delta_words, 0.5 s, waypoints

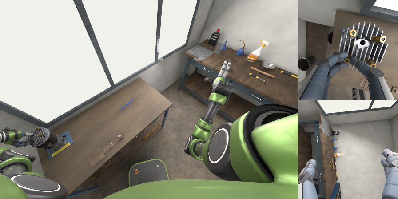R 488 493 563, 46 0 89, 0 -100 0, 126, tips 0 -87 139, 12 86 140, -12 85 140. L -823 758 180, -11 99 4, 65 5 75, 1, tips 0 11 145, 12 -9 146, -12 -6 146. Base. Camera 1029, 0 82 57, 100 0 0

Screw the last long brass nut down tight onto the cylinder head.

R right 0 tipaway 0 close 1t500500500i500501499m500500499 L up 2 near 2 tipnear 9 cw 67 tipleft 10 close 1t500488495i500510495m500507497 B500500500
